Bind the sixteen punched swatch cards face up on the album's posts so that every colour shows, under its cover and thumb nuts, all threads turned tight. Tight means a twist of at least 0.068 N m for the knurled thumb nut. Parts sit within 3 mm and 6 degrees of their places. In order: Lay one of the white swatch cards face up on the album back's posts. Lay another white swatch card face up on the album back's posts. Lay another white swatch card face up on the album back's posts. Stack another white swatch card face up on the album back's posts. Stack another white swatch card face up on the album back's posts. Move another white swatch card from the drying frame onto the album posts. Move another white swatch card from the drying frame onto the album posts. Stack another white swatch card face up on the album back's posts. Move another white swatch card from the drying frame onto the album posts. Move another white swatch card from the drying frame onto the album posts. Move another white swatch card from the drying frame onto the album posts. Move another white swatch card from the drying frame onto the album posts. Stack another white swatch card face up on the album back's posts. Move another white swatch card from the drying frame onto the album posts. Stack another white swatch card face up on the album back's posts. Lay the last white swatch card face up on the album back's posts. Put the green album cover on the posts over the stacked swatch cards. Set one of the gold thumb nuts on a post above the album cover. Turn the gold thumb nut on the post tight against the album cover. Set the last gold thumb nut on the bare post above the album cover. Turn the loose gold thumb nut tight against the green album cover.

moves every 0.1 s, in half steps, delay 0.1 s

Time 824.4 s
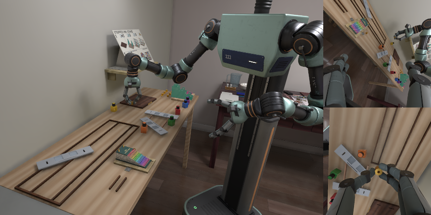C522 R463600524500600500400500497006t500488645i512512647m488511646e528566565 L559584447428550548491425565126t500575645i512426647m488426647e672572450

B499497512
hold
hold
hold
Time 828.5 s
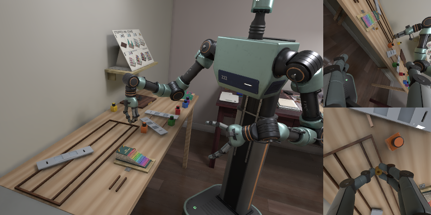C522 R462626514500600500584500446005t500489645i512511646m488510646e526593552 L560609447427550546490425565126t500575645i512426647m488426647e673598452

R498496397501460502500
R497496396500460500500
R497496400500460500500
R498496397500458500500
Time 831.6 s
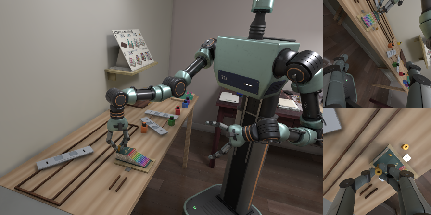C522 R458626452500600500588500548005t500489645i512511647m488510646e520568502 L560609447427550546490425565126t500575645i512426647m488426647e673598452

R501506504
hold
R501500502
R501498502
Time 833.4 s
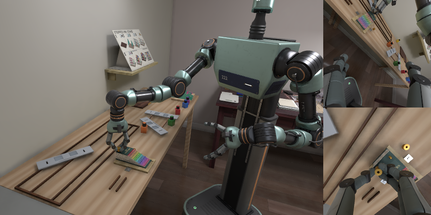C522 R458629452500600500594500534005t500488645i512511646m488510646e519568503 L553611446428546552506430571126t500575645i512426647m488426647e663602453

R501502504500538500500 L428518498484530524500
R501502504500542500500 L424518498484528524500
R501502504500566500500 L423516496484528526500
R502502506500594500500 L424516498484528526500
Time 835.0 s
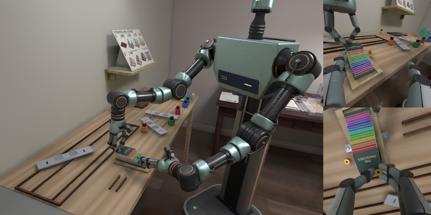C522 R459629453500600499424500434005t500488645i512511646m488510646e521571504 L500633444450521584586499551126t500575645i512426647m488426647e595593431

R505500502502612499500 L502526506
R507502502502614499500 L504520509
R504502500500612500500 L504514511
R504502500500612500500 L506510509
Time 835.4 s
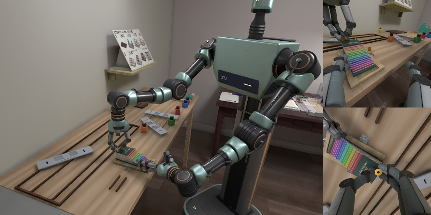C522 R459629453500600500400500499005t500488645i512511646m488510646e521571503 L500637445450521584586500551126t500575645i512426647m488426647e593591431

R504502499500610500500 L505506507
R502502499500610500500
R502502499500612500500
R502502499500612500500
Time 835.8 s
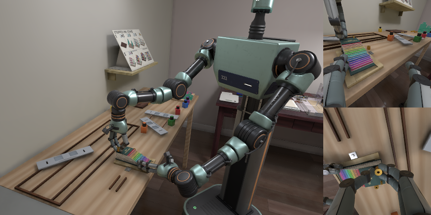C522 R459629453500600500428500569005t500488645i512511646m488510646e521570503 L500638446450521584586500551126t500575645i512426647m488426647e593592431

R502502499500614500500t500510496i500491496m500494498
R500500500500612500500
R501500502500612500500 Lm500501500
R501502502500612500500
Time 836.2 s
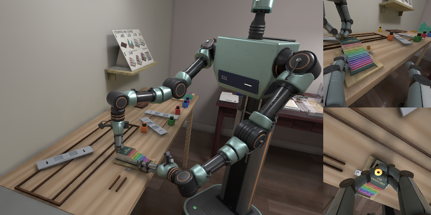C522 R458629452500600500499500600005t500488645i512511646m488510646e521570503 L500638446450521584586500551126t500575645i512426647m488426647e593592431

R501502502500612500500
R501500502500608500500
R501500502500574500500
hold
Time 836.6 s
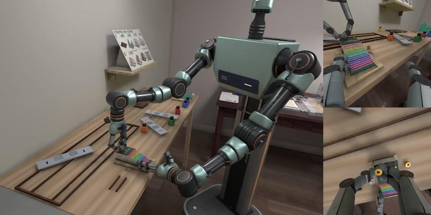C522 R458629452500600500563500577005t500488645i512511646m488510646e520569502 L500638446450521584586500551126t500575645i512426647m488426646e593592431

R503502503500506500500
hold
hold
R506498504500494500500t500508497i500493498m500495499
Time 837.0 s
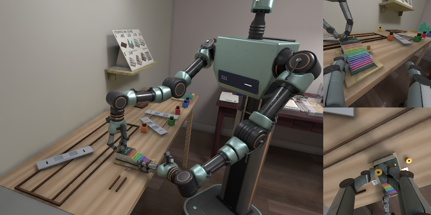C522 R458629452500600500566500575005t500488645i512511646m488510646e520569503 L500638446450521584586500551126t500575645i512426647m488426646e593592431

R508496503500484500500t500503499i500497499m500498500
R508496503500450500500t500499500i500501500m500501500
R505496502500414500500t500498500i500502500m500502500
R505498502500392500500t500497500i500503500m500504500
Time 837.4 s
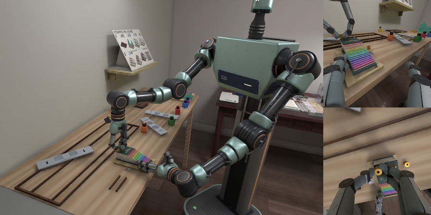C522 R459629453500600500537500593009t500486646i512513647m488511646e521570503 L500638446450521584586500551126t500575645i512426647m488426646e593592431

R504498500500388500500
R504498500500390500500
R504496500500388500500
R505496502500388500500t500499500
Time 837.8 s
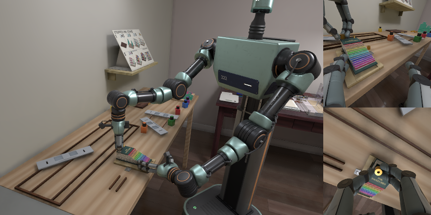C522 R459629452500600500461500592013t500484646i512515647m488515647e521571503 L500638446450521584586500551126t500575645i512426647m488426646e593592431

R506496504500388500500i500501500m500501500
R504498505500388500500
R504498505499390498500
R503498503499390498500
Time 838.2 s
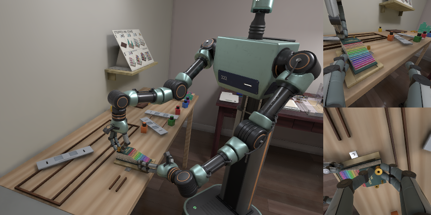C522 R460629453500600500407500536015t500484646i512515647m488515647e522572503 L500638446450521584586500551126t500575645i512426647m488426646e593592431

R501498504500392500500
R501498504498390501500
R501498504498388501500t500499500
R501496504500390500500
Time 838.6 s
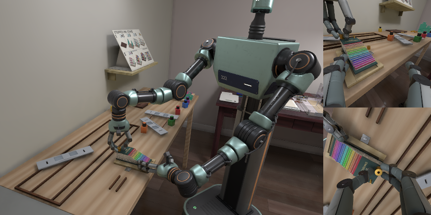C522 R460629453500600500408500460015t500483646i512515647m488515647e522572504 L500638446450521584586500551126t500575645i512426647m488426646e593592431

R501496504500390500500
R501496504500392500500
R500498504500390500500
R499498503500388500500
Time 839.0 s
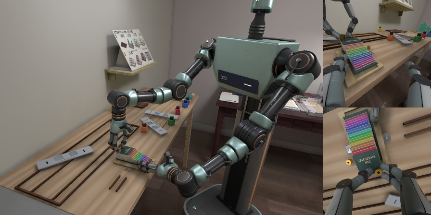C522 R459628454501600500463500407016t500483646i512515647m488515647e521572504 L500638446450521584586500551126t500575645i512426647m488426646e593592431

R498498501500388500500
R501498502500388500500
R501498502500390500500
R501498502498390501500
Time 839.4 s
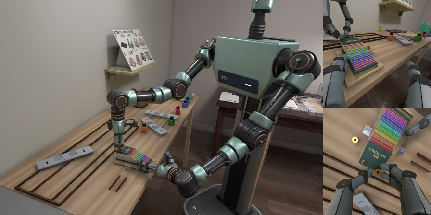C522 R459629454501600501540500408016t500483646i512515647m488515647e521571503 L500638446450521584586500551126t500575645i512426647m488426646e593592431

R500498500498390501500
R502498499500392500500
R502498499500388500500
R502496499500390500500
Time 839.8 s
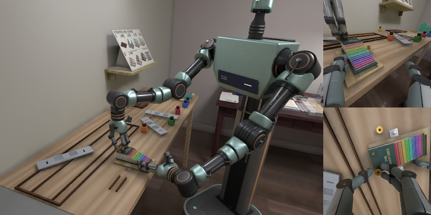C522 R458629453500600500593500464016t500483646i512515647m488515647e521570503 L500638446450521584586500551126t500575645i512426647m488426646e593592431

R502496499500390500500t500505500i500496500m500496500
R504496499501388502500t500506500i500495500m500495500
R504498499498396501500t500506500i500495500m500495500
R504498500500438500500i500495500m500495500
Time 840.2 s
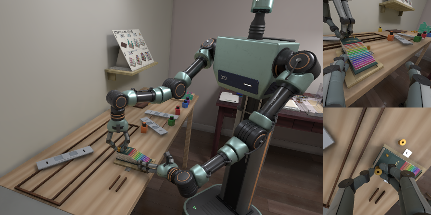C522 R458628453500600500592500538008t500487646i512512647m488512647e521570503 L500638446450521584586500551126t500575645i512426647m488426646e593592431

R501498502500482500500t500503498i500498499m500498499
R503498503500514500500t500507497i500495498m500495498
R501498504500532500500t500511494i500493496m500493496
R501498504500564500500t500512495i500492497m500492497
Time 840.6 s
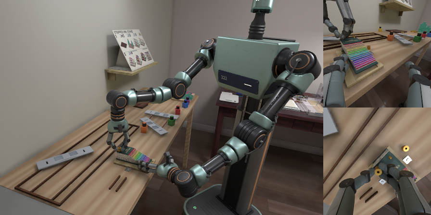C522 R458629453500600500593500538006t500488645i512511646m488511647e521570503 L500638446450521584586500551126t500575645i512426647m488426646e593592431

R501498504500596500500i500492497m500492497
R503496503501614502500
R504496505501616502500
R503498503500616500500
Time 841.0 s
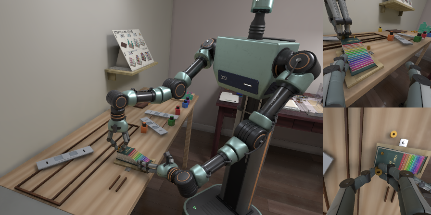C522 R458628453500600501594500466005t500489645i512511646m488511647e521571503 L500638446450521584586500551126t500575645i512426647m488426646e593592431

R504498505500618500500
R503496503500616500500
R505498502500618500500
R505498502500616500500
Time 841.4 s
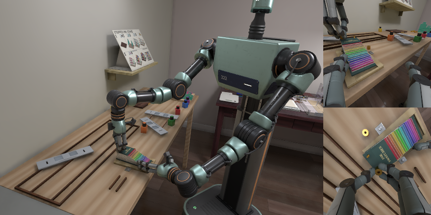C522 R459629454500600500537500407005t500489645i512511646m488511647e521571503 L500638446450521584586500551126t500575645i512426647m488426646e593592431

R506498504500616500500
R505498502500618500500
R504498500500616500500
R504496500501616502500
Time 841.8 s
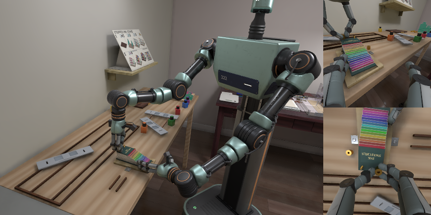C522 R459629454501600500457500410005t500489645i512511646m488511647e521572504 L500638446450521584586500551126t500575645i512426647m488426646e593592431

R504496500501616502500
R504498499500616500500
R504498499500614500500
R504496499500618500500
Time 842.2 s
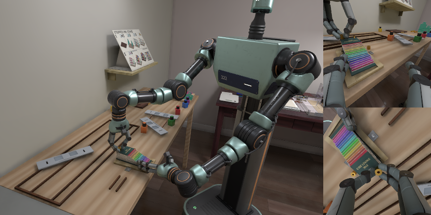C522 R459629453500600500404500471005t500489645i512511646m488511647e522572503 L500638446450521584586500551126t500575645i512426647m488426646e593592431

R504496499500616500500
R502496499498618501500
R502498499500618500500
R500498500500618500500
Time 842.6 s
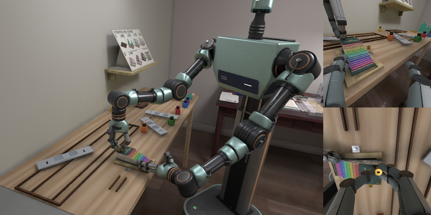C522 R460629453500600500414500551005t500489645i512511646m488511647e522572503 L500638446450521584586500551126t500575645i512426647m488426646e593592431

R500496500500616500500
R501498502500618500500
R501498502500618500500
R500498500500618500500
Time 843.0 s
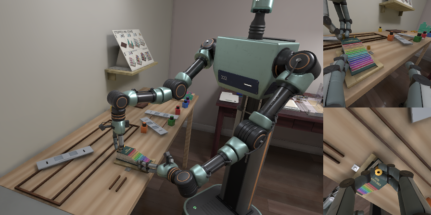C522 R459629453500600500479500598005t500489645i512511646m488511647e521571503 L500638446450521584586500551126t500575645i512426647m488426646e593592431

R500498500500616500500
R501496502500616500500
R501496504500610500500
R501498504500570500500
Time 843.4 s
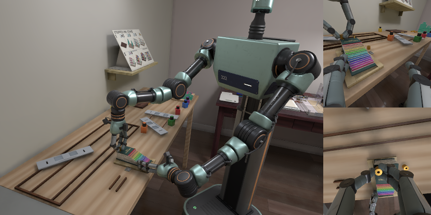C522 R459629453500600500557500582005t500489645i512511646m488511647e521570503 L500638446450521584586500551126t500575645i512426647m488426646e593592431

hold
hold
hold
R503496501501496502500t500505498i500496498m500495498
R503496501501486502500t500499500i500499500m500499500
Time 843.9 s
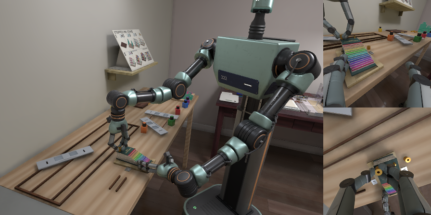C522 R459629453500600500566500575005t500489645i512511646m488511647e521570503 L500638446450521584586500551126t500575645i512426647m488426646e593592431

R503498501500450500500t500499500i500502500m500502500
R504498500500412500500t500498500i500503500m500503500
R505498502500394500500t500497500i500504500m500505500
R505498502500388500500
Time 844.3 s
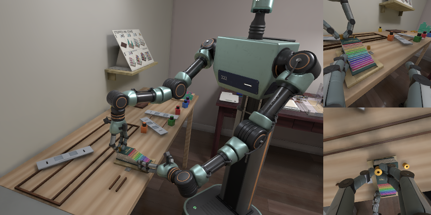C522 R459629452500600500530500595011t500486646i512514647m488513647e521571503 L500638446450521584586500551126t500575645i512426647m488426646e593592431

R505498502500388500500m500502500
R505496502500392500500
R505498502500388500500t500499500
R505498502500388500500
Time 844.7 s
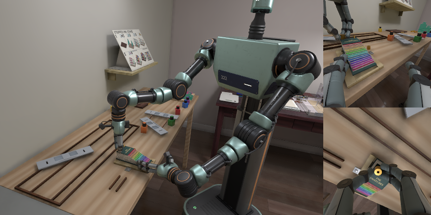C522 R459629453500600500453500588015t500484646i512516647m488516647e522571503 L500638446450521584586500551126t500575645i512426647m488426646e593592431

R506498504500390500500
R504496505500390500500
R501498504500390500500
R501498504500390500500
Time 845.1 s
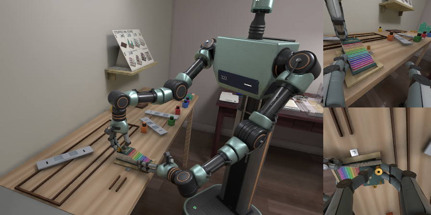C522 R460629453500600500404500529016t500483646i512516647m488516647e522572503 L500638446450521584586500551126t500575645i512426647m488426646e593592431

R501496504500388500500
R501496504500388500500
R501496504500388500500
R501498504500392500500
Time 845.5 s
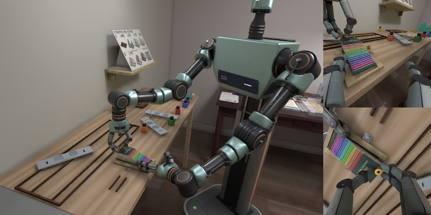C522 R459629453500600500412500452016t500483646i512516647m488516647e522572504 L500638446450521584586500551126t500575645i512426647m488426646e593592431

R501498504500390500500
R500498504500388500500
R499498503500388500500
R501498502500392500500
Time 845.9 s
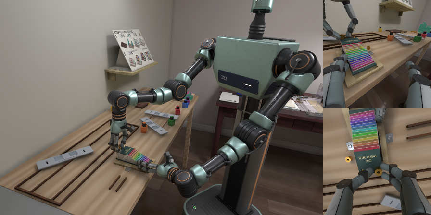C522 R459629454500600500472500404016t500483646i512516647m488516647e522572504 L500638446450521584586500551126t500575645i512426647m488426646e593592431

R501496502500392500500
R501496502500390500500
R500498500500388500500
R500498500500388500500
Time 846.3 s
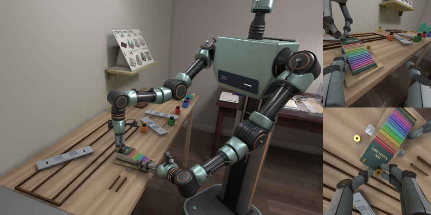C522 R459629454500600500548500412016t500483646i512516647m488516647e521571504 L500638446450521584586500551126t500575645i512426647m488426646e593592431

R500498500500390500500
R502498499500388500500
R502498499500390500500
R502496499500388500500t500505500i500495500m500496500
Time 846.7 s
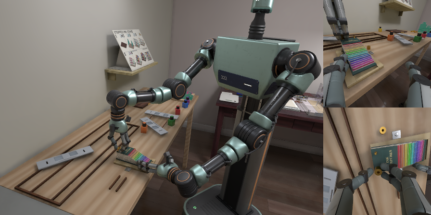C522 R458629453500600500596500473016t500483646i512516647m488516647e521570503 L500638446450521584586500551126t500575645i512426647m488426646e593592431

R502496499500390500500t500506500m500495500
R504498499500398500500t500506500i500495500m500495500
R504498500498438501500t500501500i500494500m500495500
R503498501498484501500t500504498i500497499m500498499
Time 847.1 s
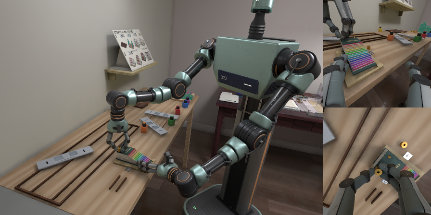C522 R458629453500600500590500544008t500487646i512512647m488512647e521570503 L500638446450521584586500551126t500575645i512426647m488426646e593592431

R503498503500514500500t500508496i500495497m500495497
R501498504500532500500t500512494i500493496m500493496
R501498504500564500500t500512495m500492497
R501498504500596500500
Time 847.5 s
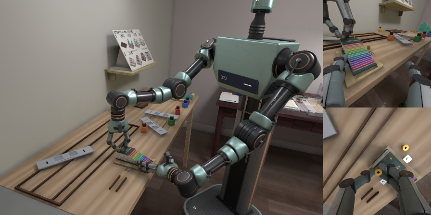C522 R458629453500600500595500532005t500488645i512510646m488511646e521571503 L500638446450521584586500551126t500575645i512426647m488426646e593592431

R503496503500610500500t500510496i500493497
R503496503500616500500m500492497
R504498505500618500500
R504498505500616500500
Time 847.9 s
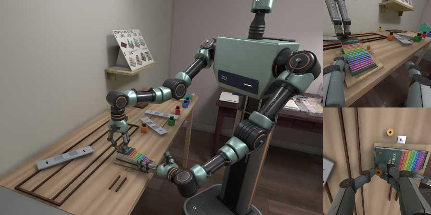C522 R458629453500600500590500456005t500489645i512511646m488512646e521571504 L500638446450521584586500551126t500575645i512426647m488426646e593592431

R504498505500618500500
R505496502500618500500
R505496502500618500500
R505496502500616500500
